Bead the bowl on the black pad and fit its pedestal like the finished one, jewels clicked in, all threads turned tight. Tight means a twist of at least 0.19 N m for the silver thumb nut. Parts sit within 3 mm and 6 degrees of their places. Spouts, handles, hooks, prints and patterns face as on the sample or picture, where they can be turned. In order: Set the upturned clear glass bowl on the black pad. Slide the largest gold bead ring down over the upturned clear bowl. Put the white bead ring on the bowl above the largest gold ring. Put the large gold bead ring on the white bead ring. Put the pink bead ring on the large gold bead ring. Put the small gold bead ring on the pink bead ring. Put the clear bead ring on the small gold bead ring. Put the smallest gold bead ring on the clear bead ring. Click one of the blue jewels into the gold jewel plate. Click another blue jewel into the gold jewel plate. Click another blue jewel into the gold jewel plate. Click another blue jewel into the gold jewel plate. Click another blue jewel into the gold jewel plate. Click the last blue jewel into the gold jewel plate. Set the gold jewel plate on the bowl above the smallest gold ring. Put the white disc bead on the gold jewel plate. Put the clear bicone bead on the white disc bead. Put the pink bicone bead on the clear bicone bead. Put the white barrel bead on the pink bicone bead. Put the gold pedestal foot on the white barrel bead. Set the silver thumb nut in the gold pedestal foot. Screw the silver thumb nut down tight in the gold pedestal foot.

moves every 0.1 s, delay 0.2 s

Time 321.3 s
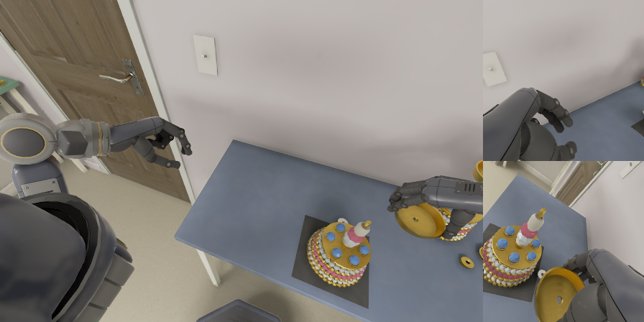C550 R594607299502600501420501560091t516493625i521600626m503597625r487595622l473594607e625555210 L465586326557582496450530419019t515470624i524436625m506436625r490460566l479460559e413621275

R455480490500484500500e500489518
R453485490500485500500e500491521
R456491490500486499500e500494522
R468500492500490500500e499497518
R481507495500494501500e500503511
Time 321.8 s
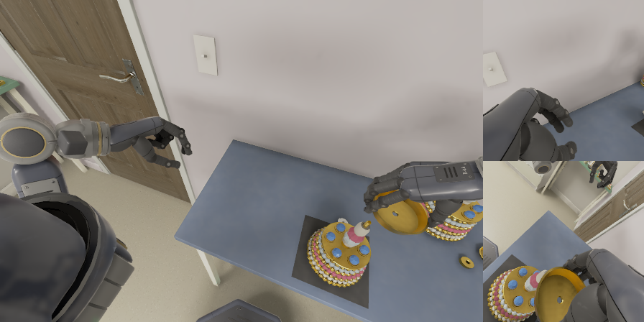C550 R571593295503600501405502531090t515493624i521600626m504597625r487595622l473594607e625548219 L465586326557582496450530419019t515470624i524436625m506436625r490460566l479460559e414622274

R492506498
R498502499500499500500t500513502
hold
hold
R501502499501500501500
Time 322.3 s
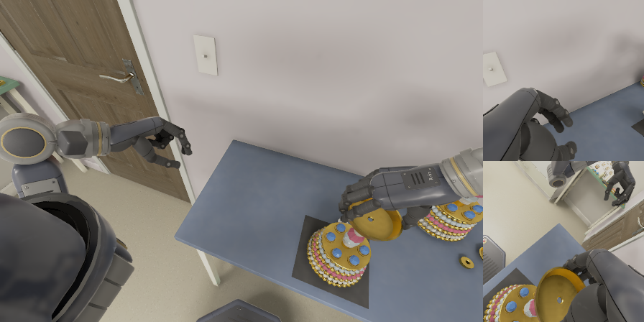C550 R561595293503600502402503520090t515493624i521600626m504597625r487595622l473594607e625548225 L465586326557582496450530419019t515470624i524436625m506436625r490460566l479460559e414622274

R502505498
R502507498
R501508499
R500510499
R499510499t500509502i500496501m500494500l500501500
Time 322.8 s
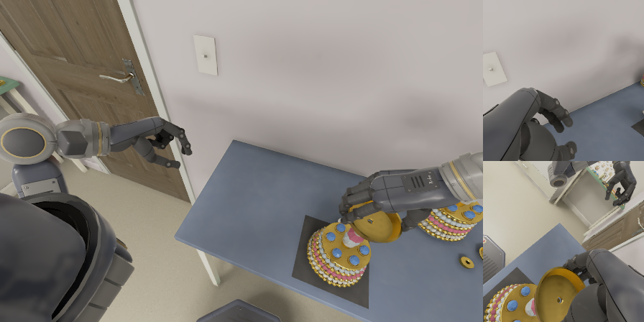C550 R562597293502600502402502520090t515493624i521600626m504597625r487595622l473594607e626550224 L465586326557582496450530419019t515470624i524436625m506436625r490460566l479460559e414622274

R500506499t500503501i500499500m500498500
R500502499t500499500i500501500m500501500r500501500
Rt500499500i500502500m500502500r500503500l500502499
Rt500498499i500503499m500503500r500504500l500503499
Rt500497499i500503499m500504500r500505500l500504498
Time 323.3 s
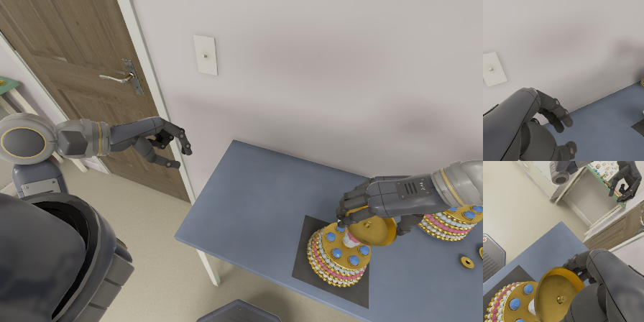C550 R562601293502600502402502520093t515491624i521601626m504598625r487595622l472595607e626553223 L465586326557582496450530419019t515470624i524436625m506436625r490460566l479460559e414622274

Rt500492496i500511495m500511498r500512498l500510494
Rt500494497i500514493r500511498
Ri500509495r500508498
Ri500502499
Ri500499500l499503498
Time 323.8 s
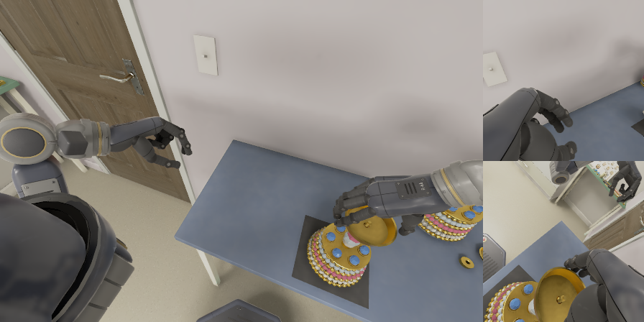C550 R562601293502600502402502520096t515485621i521609623m504608624r487608620l473602604e626553224 L465586326557582496450530419019t515470624i524436625m506436625r490460566l479460559e414622274

hold
hold
R500487499e499491500 L510503498501501500500t500509500i499491500m500491500
R502475498500501500500e499487497 L521507497501504501500t500510500i499490500m500490500
R510478494498505502500e499491488 L528509497503509503500
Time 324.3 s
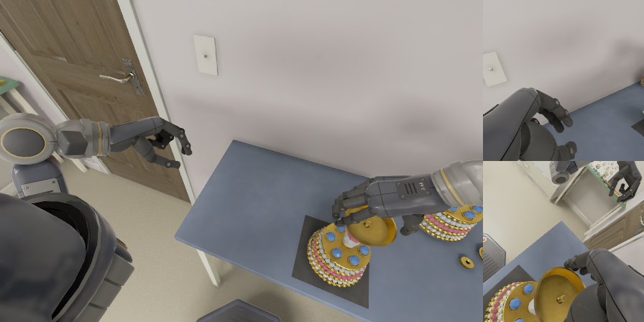C550 R562601293502600502402502520096t515484620i521606624m504610623r487610620l473603603e626553223 L465586326557582496450530419019t515470624i524436625m506436625r490460566l479460559e414622274

R520487490496510504500 L533510497505513504500
R527494487495514505500 L538513497505515505500
R531498484494515506500e497505466 L543514497505516505500
R532500484493516506500e495502468 L546515496506516505500
R531502484493516505500e494503469 L546516496506516505500
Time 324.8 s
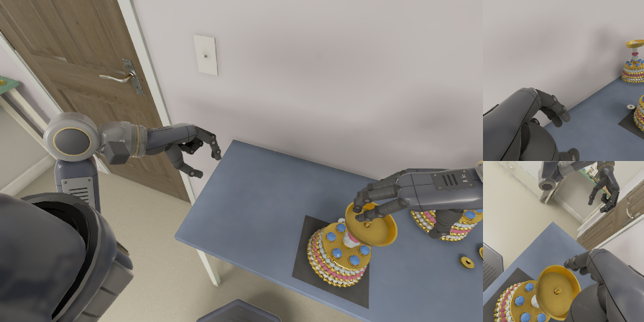C550 R568592290498600498405499530096t515484620i521606624m504610623r487610620l473603603e625550214 L479591325552585492437532429039t515480624i523426625m506426625r490460566l479460559e419623278

R529505485494516505500e493505472 L545516496506515505500
R527509487494516506500 L545515496506515505500
R525513488493516506500 L546515496505516504500
R523516489493516505500 L546516497505516504500
R520521490494516505500e494508485 L546516497506515504500
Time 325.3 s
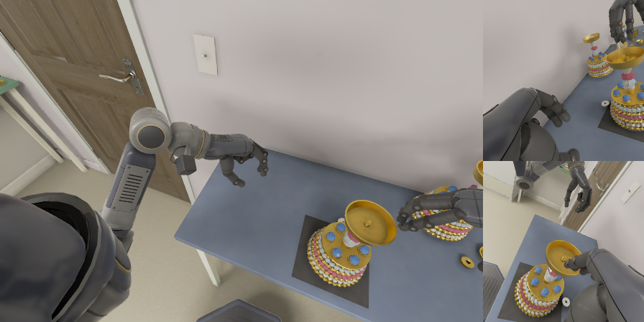C550 R586594280483598488421493561096t515484620i521606624m504610623r487610620l473603603e622553197 L507601322537592487414529459039t515480624i523426625m506426625r490460566l479460559e424621292

R517524491494516506500e494507485 L545516497506515505500e520484532
R515527491494516505500 L544518496506516505500e523484533
R514530492494516505500 L544519497505516504500e528486529
R514530493494515505500 L542521497505515504500e531486523
R513529493494514505500 L540524497506515504500e532487519
